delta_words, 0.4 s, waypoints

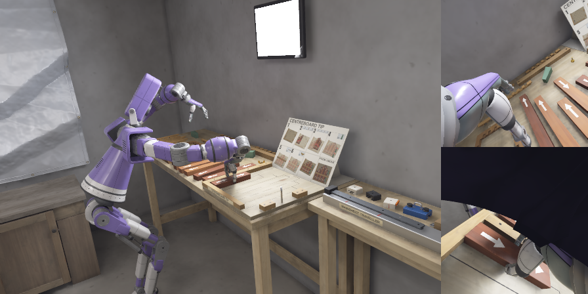R -11 659 1659, -1 100 0, -49 -1 87, 27, tips 14 19 124, 15 76 125, 6 45 62, -10 43 56. L -184 437 2151, 0 100 0, -87 0 -48, 96, tips 15 12 123, 21 -106 124, 4 -106 125, -13 -107 122. Base. Camera 703, -3 28 96, 99 10 0

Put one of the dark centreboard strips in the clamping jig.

R down 1 tipaway 0 open 6t500494500i500505500m500500500r500500500 L right 0 B500500500
